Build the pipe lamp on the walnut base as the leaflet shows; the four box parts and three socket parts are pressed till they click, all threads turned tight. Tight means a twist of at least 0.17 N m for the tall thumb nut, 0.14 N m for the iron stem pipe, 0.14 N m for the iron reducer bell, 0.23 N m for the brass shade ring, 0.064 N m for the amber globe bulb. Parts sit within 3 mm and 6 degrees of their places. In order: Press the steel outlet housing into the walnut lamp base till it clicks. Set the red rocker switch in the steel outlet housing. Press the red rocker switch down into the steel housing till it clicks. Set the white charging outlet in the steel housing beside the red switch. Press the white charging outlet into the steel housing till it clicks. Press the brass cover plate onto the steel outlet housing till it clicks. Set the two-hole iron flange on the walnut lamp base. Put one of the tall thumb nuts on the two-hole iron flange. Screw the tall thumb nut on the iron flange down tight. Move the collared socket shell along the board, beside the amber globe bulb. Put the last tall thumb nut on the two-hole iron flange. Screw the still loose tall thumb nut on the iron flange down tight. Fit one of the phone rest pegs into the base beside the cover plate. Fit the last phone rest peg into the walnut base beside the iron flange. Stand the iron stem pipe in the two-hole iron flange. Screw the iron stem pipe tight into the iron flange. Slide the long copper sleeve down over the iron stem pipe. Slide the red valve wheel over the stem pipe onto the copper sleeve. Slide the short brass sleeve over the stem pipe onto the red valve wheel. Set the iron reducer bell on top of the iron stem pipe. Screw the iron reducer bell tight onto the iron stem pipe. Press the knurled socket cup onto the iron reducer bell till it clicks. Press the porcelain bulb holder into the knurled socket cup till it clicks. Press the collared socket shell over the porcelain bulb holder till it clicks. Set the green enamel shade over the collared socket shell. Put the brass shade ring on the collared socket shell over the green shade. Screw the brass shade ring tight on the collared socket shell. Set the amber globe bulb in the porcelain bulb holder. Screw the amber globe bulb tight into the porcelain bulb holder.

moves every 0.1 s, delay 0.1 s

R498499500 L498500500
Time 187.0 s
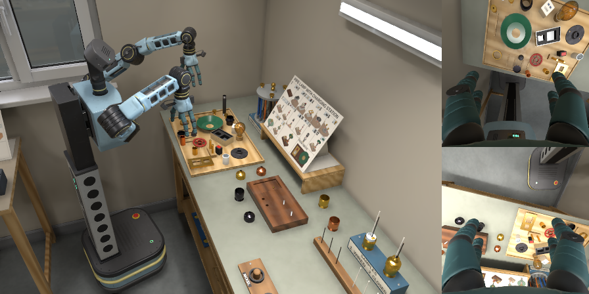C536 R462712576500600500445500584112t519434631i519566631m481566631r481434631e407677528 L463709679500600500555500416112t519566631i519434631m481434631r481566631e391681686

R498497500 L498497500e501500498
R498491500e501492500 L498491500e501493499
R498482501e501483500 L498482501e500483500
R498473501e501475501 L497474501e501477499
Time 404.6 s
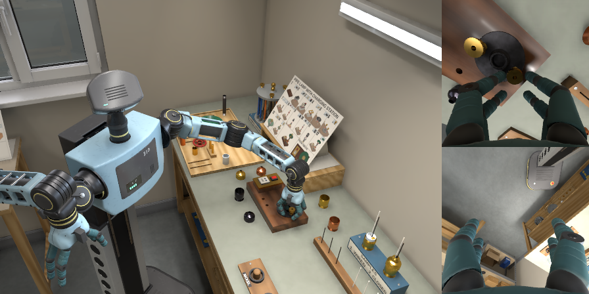C536 R416687390500600500551500586112t519434631i519566631m481566631r481434631e347652418 L572775512500600500589500455029t519522631i519477631m481478631r481522631e516715564

L510499501500427500500
L510499503500427500500
L510499506500427499500
L508499508500427500500
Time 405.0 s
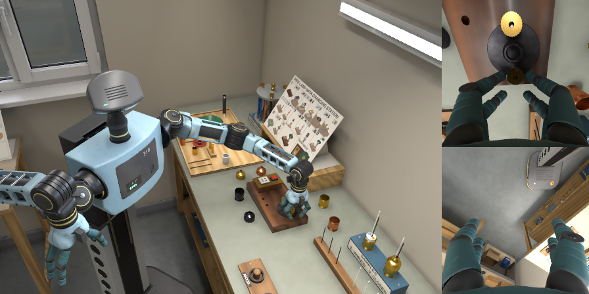C536 R416687390500600500551500586112t519434631i519566631m481566631r481434631e347652418 L577775512500600500589500546029t519522631i519477631m481478631r481522631e517716559

L506499510500427500500
L504499511500427500500
L502500512500427500500
L500500512500429500500
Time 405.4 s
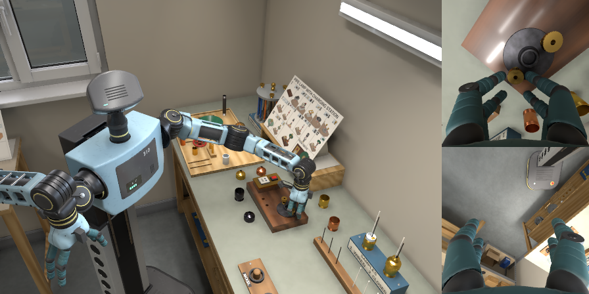C536 R416687390500600500551500586112t519434631i519566631m481566631r481434631e347652418 L579774515500600500526500597029t519522631i519477631m481478631r481522631e516717560

L498499510500439500500
L497499508500453500500
L498499505500471500500
hold
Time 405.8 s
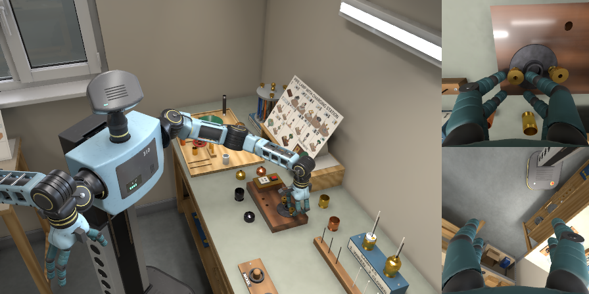C536 R416687390500600500551500586112t519434631i519566631m481566631r481434631e347652418 L579774518500600500460500592029t519522631i519477631m481478631r481522631e516718562

hold
hold
hold
L499500500500505500500t500495500i500506500m500505500r500496500
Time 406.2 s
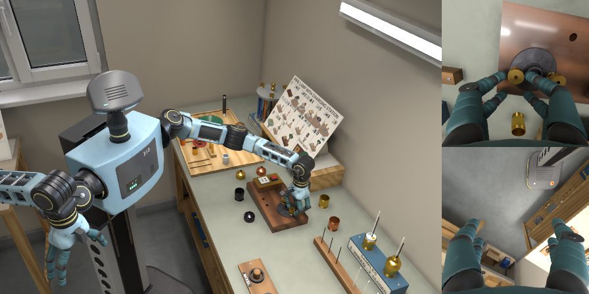C536 R416687390500600500551500586112t519434631i519566631m481566631r481434631e347652418 L579774518500600500453500588029t519522631i519477631m481478631r481522631e515718562

L500499499500513500500
L501499497500527500500t500495500m500505500r500496500
L501499494500540500500t499500500i500501500m500505500r500496500
L500500491500554500500t500498499i500503499m500501500r500499500
